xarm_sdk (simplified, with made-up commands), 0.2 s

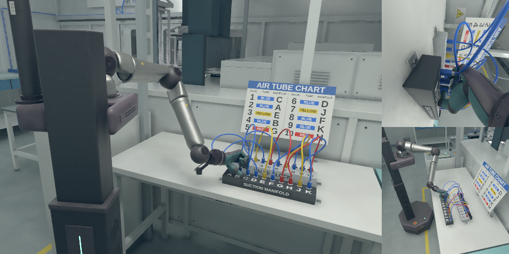R 257 -529 53, -18 -83 -52, 93 -32 19, 11, tips 18 28 107, 18 66 108, 7 44 74, -10 41 63, -22 39 57. Base. Camera -785 -372 554, 95 8 -29, 9 -100 2
arm.set_servo_cartesian([256.6, -529.0, 52.9, 160.1, 56.2, 54.1])
arm.set_gripper_position(101)
arm.move_thumb(17.9, 28.3, 106.6)
arm.move_index(17.5, 65.8, 107.6)
arm.move_middle(6.6, 43.6, 73.9)
arm.move_ring(-9.7, 40.9, 63.2)
arm.move_little(-22.0, 39.2, 57.1)
base.move(0.0, 0.0, 0.0)

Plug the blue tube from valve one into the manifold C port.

arm.set_servo_cartesian([254.4, -518.0, 61.2, 159.8, 56.8, 53.9])
arm.set_gripper_position(92)
arm.move_thumb(17.8, 28.9, 106.6)
arm.move_index(17.6, 64.8, 107.7)
arm.move_middle(6.6, 43.6, 73.8)
arm.move_ring(-9.7, 40.8, 65.1)
arm.move_little(-21.0, 39.4, 58.8)
